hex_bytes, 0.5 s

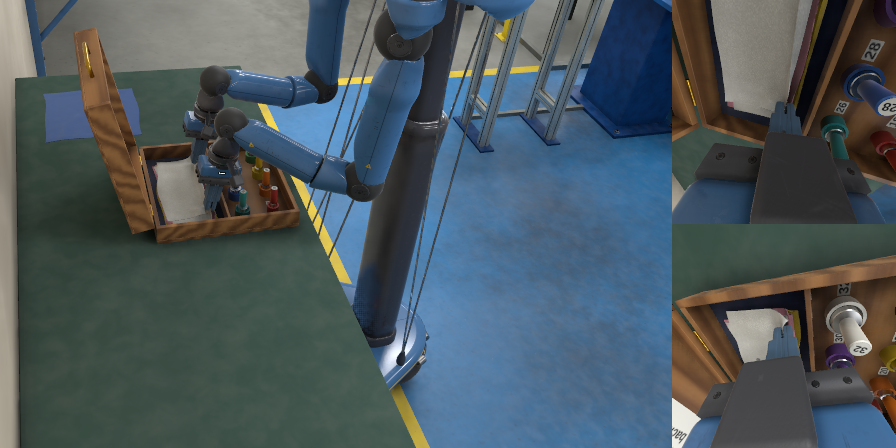R -236 1113 1552, -20 98 -6, 93 21 31, 2. L -177 1113 1370, -20 98 -6, 93 21 31, 2. Base. Camera 1162, 7 64 77, 99 -11 0

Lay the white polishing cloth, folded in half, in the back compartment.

81883B80B8307F9801FFF7E28377F98337F2806FFF800800800
